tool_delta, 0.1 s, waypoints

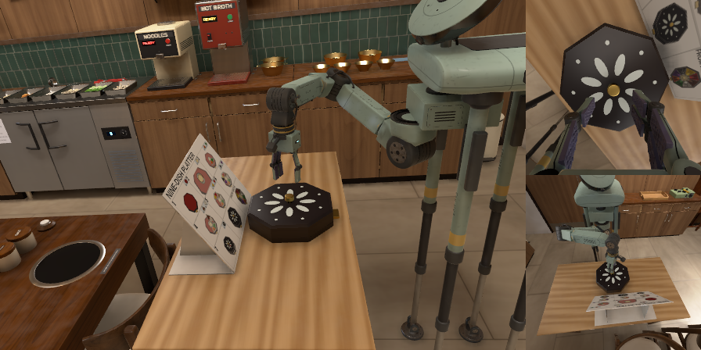R 21 567 1074, 0 100 1, -82 0 57, 60. Base. Camera 731, -5 46 89, 99 10 0

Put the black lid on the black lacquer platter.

R500500463500500499500 B500499500
